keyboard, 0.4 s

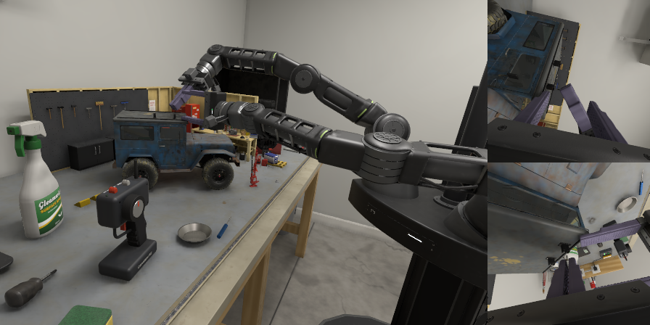R -217 123 929, -45 64 -62, 81 0 -58, 4. L -177 119 914, -83 0 56, 1 -100 1, 71. Camera 409, 2 31 95, 100 -8 0

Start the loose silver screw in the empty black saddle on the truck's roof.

R> f3 s1 L> z4
